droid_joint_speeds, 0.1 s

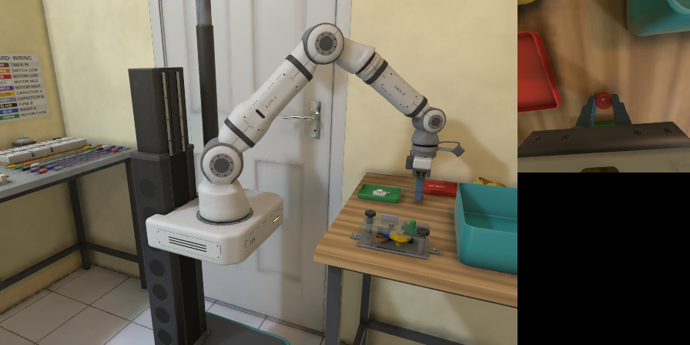R joints -31 37 92 0 51 30, 555 299 845, -1 0 -100, 1 -100 0, 27. Torso joints 405. Base. Camera 594 -821 1236, -44 85 -29, 89 45 -2

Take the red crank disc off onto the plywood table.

[0.01, 0.07, 0.00, 0.00, -0.06, -0.01, 1.00, 0.000, 0.000, 0.000, 0.00]
